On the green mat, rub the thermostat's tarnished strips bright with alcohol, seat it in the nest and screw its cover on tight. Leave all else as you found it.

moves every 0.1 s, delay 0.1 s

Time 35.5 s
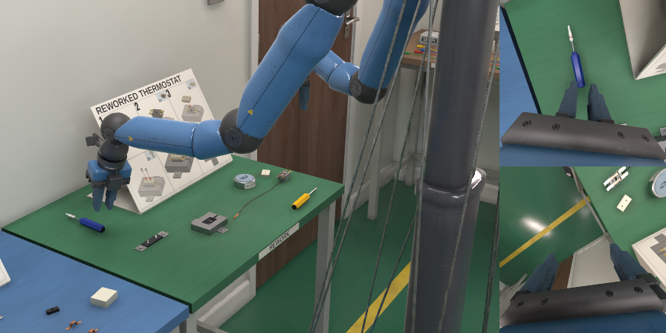C523 R531690779501600500410501457077e581647719 L417709666478596516591514539021e502641624

R494530453500540501467 L538508479486539496500
R495530453500540501500 L537508479487539495500
R495530453500541500500 L537508479489540494500
R495528454499539500500 L536507480490538493500
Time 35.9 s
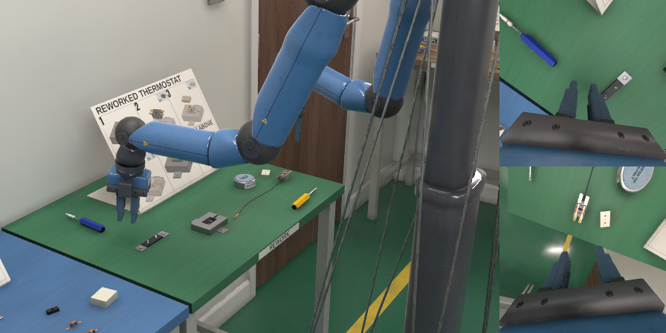C523 R528704758501600501401500517044e589651706 L433712657492599506597509478021e510645620

R496523463499531501500 L529505484493531494500
R497516475500522501500 L520504489495522496500
R498508487500512500500 L510502495498511497500
L503501499
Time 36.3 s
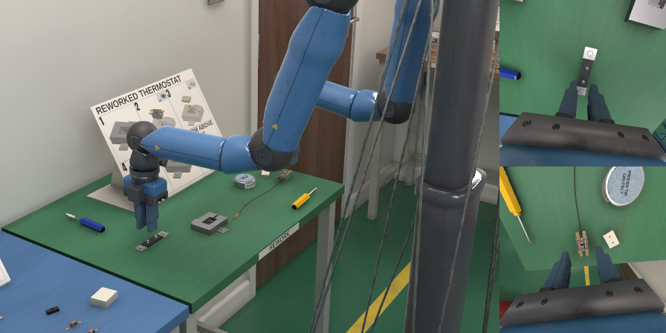C523 R527711746500600500413500549044e593651701 L443714652500600500584500446021e515647619

L500500500500500500500
hold
hold
L500499500
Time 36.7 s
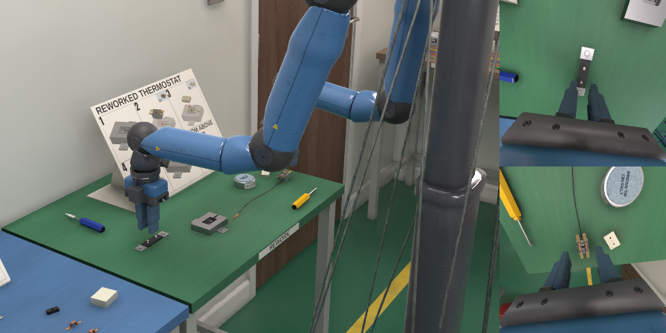C523 R527711746500600500413500549044e593651701 L443714652500600500584500446021e515647618

hold
R500503500
R499509500
R499515500
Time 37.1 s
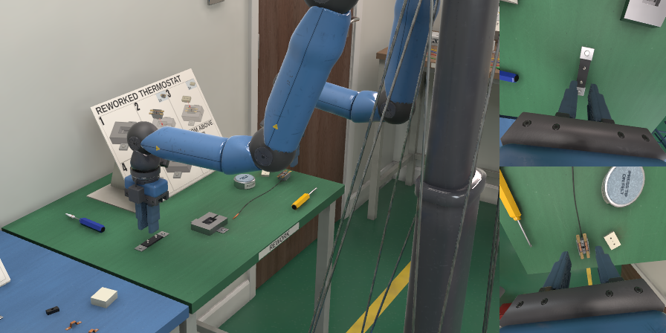C523 R527713746500600500413500549044e593651701 L443714652500600500584500446021e515647619

R500518499
R500517500500501501500
R500512500
R500506500
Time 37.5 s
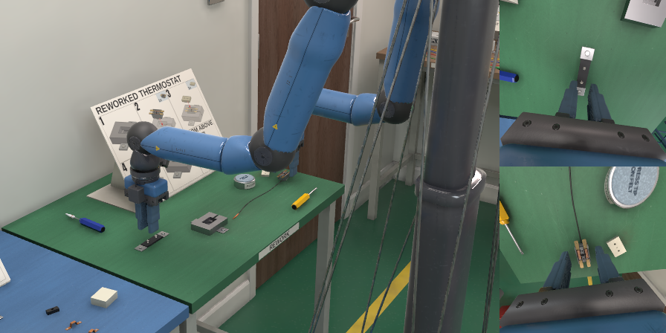C523 R527720746500600500413500550044e593651702 L443714652500600500584500446021e515647619

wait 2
R500499500500500500460
R500500500500500500460
R500500500500500500460
hold
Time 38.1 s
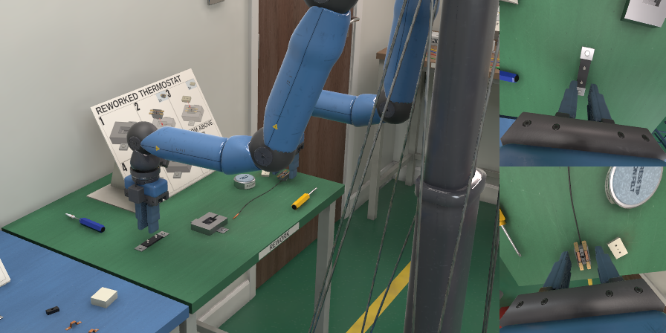C523 R527721746500600500413500550044e593651702 L443714652500600500584500446021e515647619

hold
R500499500500500500470
hold
hold
hold
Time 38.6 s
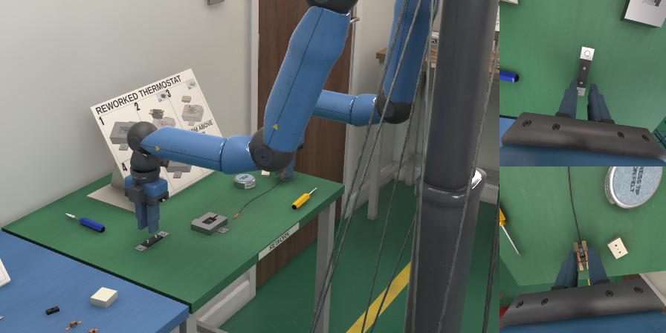C523 R527721746500600500413500550022e593651702 L443714652500600500584500446021e515647619

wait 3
R500496500
R500490500
R500483499
R500477499500499500500
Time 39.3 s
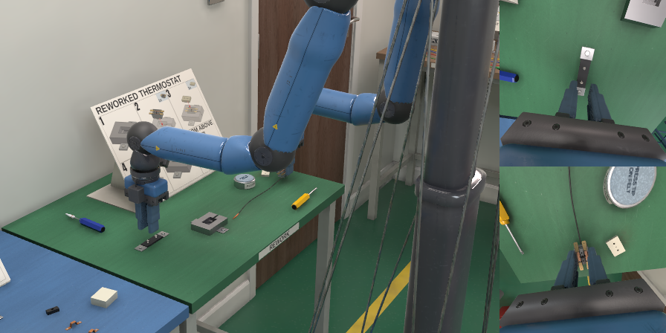C523 R527716746499600500413500550022e593651701 L443714652500600500584500446021e515647619

R500468498500498500500
R498462496500494500500
R491470487500484500500
R484483478500473499500
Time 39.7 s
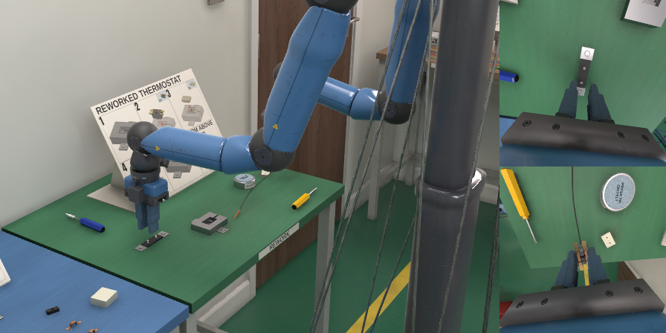C523 R525702743499600500408499539022e593651701 L443714652500600500584500446021e515647619

R480493472500466499500
R478497470499462500500
R478499469499461500500
R478499469499461500500
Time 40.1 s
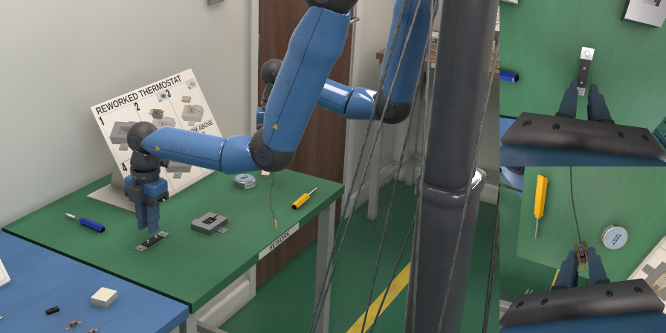C523 R516700730500600500401500484022e590651701 L443714652500600500584500446021e515647619

R478498469499461501500
R478498469500460501500
R478499469500460500500
R478498469499461500500
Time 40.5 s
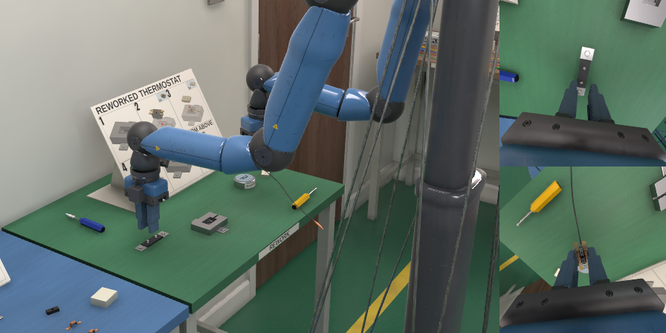C523 R507700716500600500428500431022e584650700 L443714652500600500584500446021e515647619

R478498469499461500500
R478498469500461500500
R478498469500461500500
R478498469499461500500
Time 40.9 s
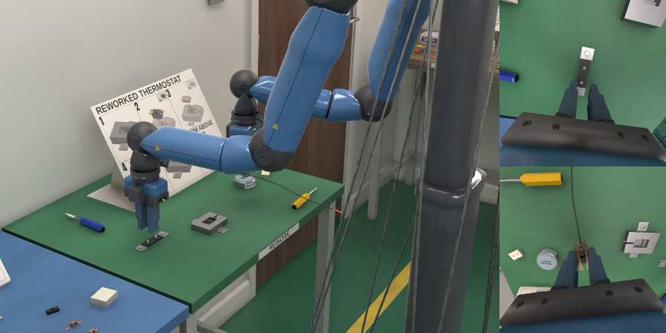C523 R497699702501600500480500402022e576649699 L443714652500600500584500446021e515647619

R478498469499461501500
R478498469500461501500
R478498469500460500500
R478498469500461500500
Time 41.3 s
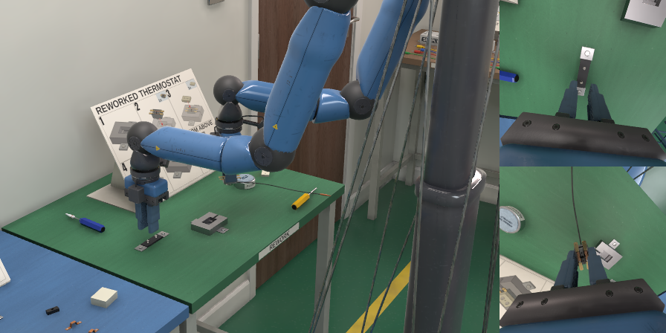C523 R487699688501600500539500408022e567646695 L443714652500600500584500446021e515647619

R479499470499462500500
R480502472499464500500
R485514478500472500500
R491526486500482501500
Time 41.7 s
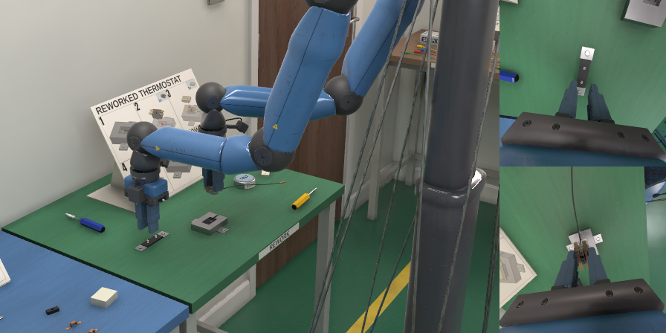C523 R479701676501600500580499440022e557641690 L443714652500600500584500446021e515647619

R496530494500492501500
R499527499
R501518501
R501509501
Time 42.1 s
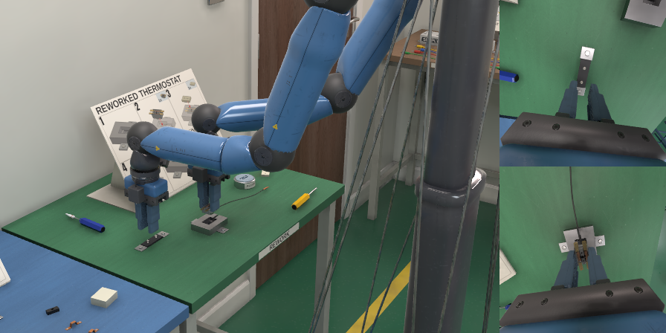C523 R478713675500600500584500446022e555640689 L443714652500600500584500446021e515647619

R500503500500500500500
hold
hold
hold
R501504500
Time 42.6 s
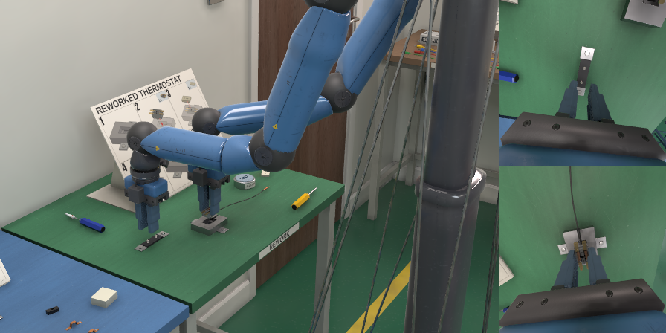C523 R478713675500600500584500446022e555640689 L443714652500600500584500446021e515647619

R500507500500499500500
R499507500
R499506500
hold
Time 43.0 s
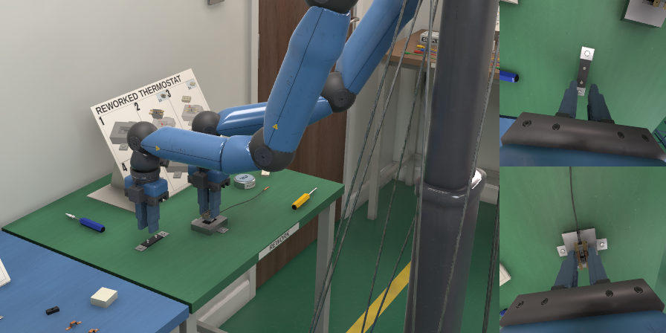C523 R478716675500600500584500446022e554640689 L443714652500600500584500446021e515647619

hold
hold
hold
R500501500
R500503500
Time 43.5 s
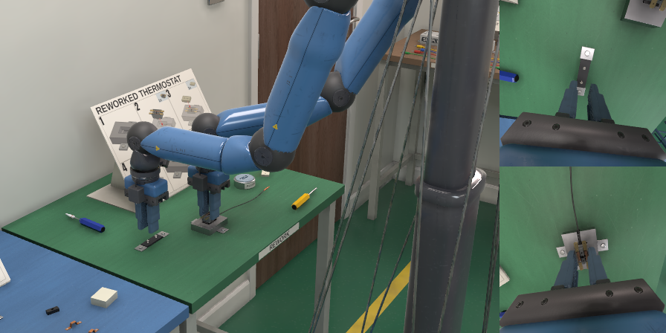C523 R478717675500600500584500446022e554639689 L443714652500600500584500446021e515647619

R500505500
R500506500
R501506500
R500504500
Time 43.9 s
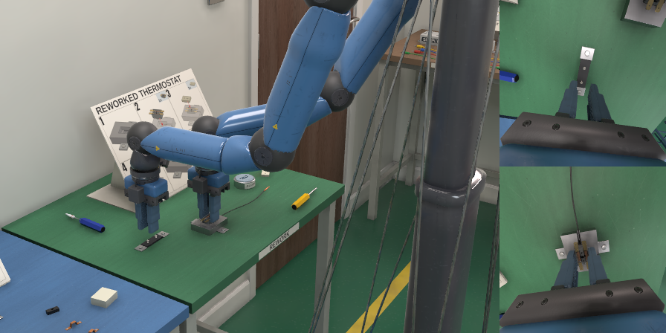C523 R478719675500600500584500446022e553639689 L443714652500600500584500446021e515647619

hold
hold
hold
R501500500500500500514
hold
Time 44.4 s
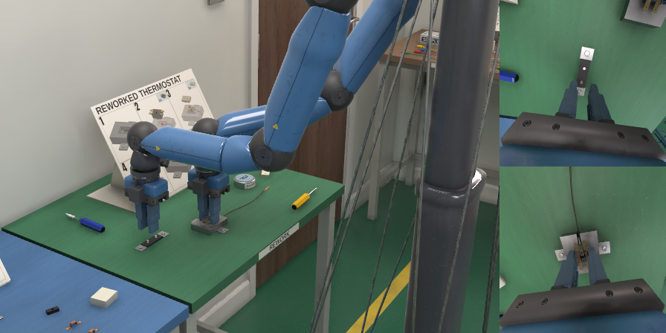C523 R478720675500600500584500446022e553639689 L443714652500600500584500446021e515647619

hold
hold
hold
hold
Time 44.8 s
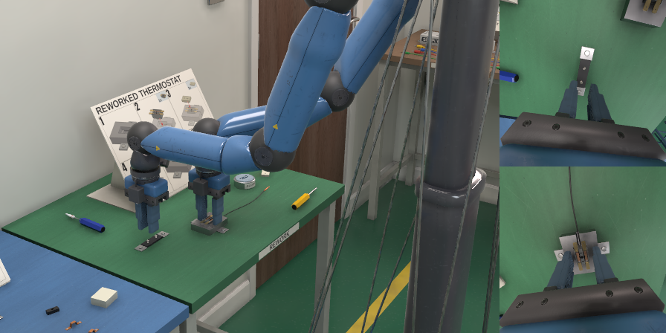C523 R478720675500600500584500446035e553639689 L443714652500600500584500446021e515647619

R499497500
R500490500
R500484501
R501481501500501500500
R505481509500504500518
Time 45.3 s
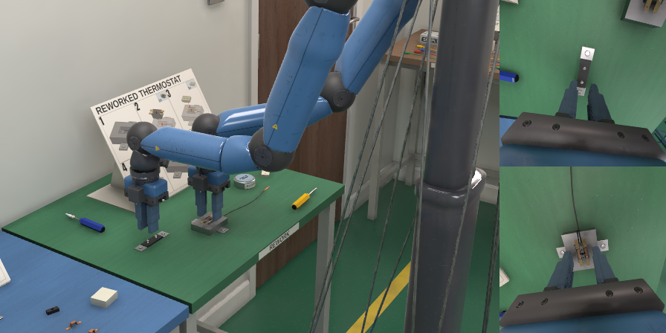C523 R478715675500600500584500446036e555640689 L443714652500600500584500446021e515647619

R512484523500509500500
R518490536500514500500
R521497545500518500500
R523501549500520499500
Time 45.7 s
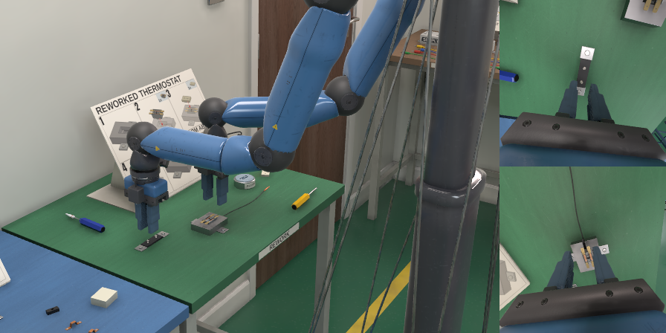C523 R483709687500600500574500433041e564645695 L443714652500600500584500446021e515647618

R524502550500520499500
R524502549500519500500
R524502549500519500500
R524502549501520500500
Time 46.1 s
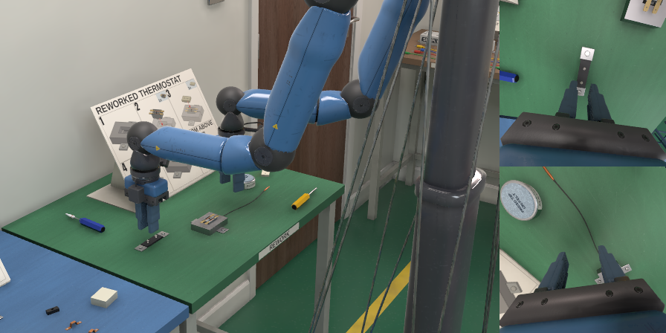C523 R493710709500600499551499414054e574648701 L443714652500600500584500446021e515647619

R523502549501520500500
R523502549500520500500
R524502549500520499500
R523501550501519499500
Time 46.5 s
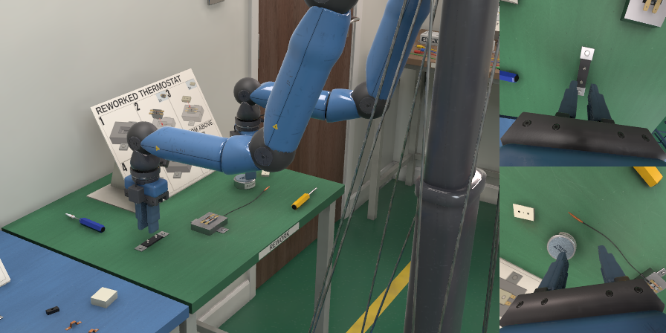C523 R503711731500600499522499403054e579649705 L443714652500600500584500446021e515647619

R523501550501519500500
R520501543501517500500
R515501532501513500500
R509500519501508500500
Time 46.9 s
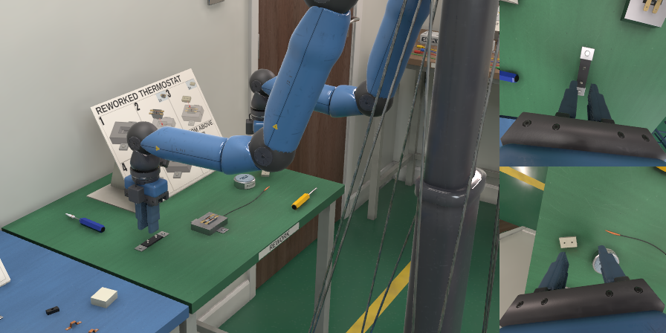C523 R512712751500600499496499400054e580649709 L443714652500600500584500446021e515647619

R504500508
hold
hold
hold
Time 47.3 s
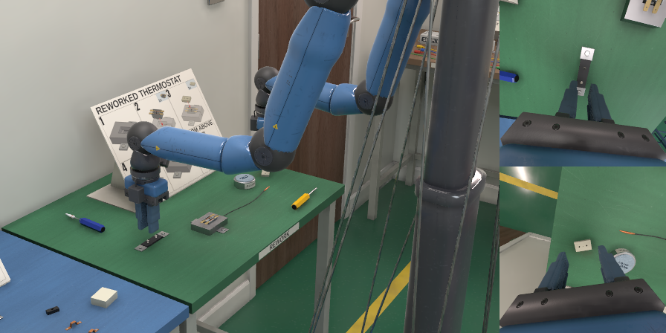C523 R514712754500600500491500400054e581649710 L443714652500600500584500446021e515647619

hold
R500508500
R500517500
R500522499500501500500
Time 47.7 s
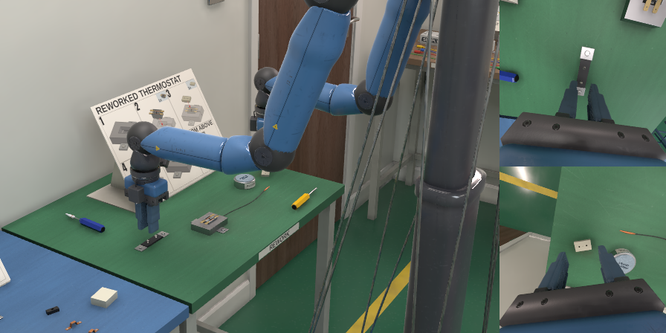C523 R514714754500600500491500400054e580649710 L443714652500600500584500446021e515647619

R499523499
R500518500
R500511500
hold
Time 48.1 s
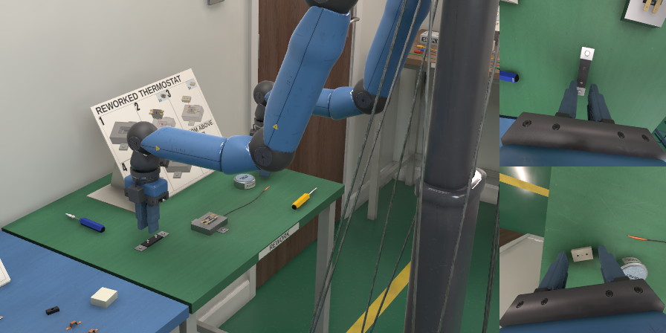C523 R514723754500600500490500400054e579648711 L443714652500600500584500446021e515647619

R500501500500500500500
R500500500500500500460
R500500500500500500460
R500499500500500500460
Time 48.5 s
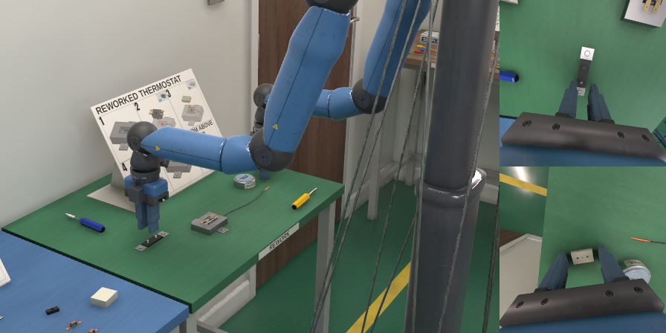C523 R514724754500600500490500400052e579648711 L443714652500600500584500446021e515647619

R500499500500500500460
R501500500500500500466
hold
hold
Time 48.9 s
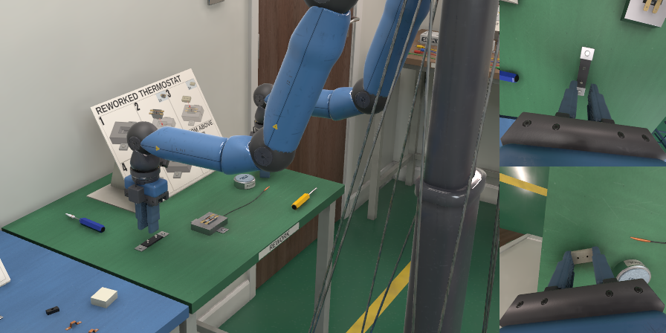C523 R514724754500600500490500400034e579648711 L443714652500600500584500446021e515647619

hold
R500495500
R500490499
R499484498
R498480495500501500500
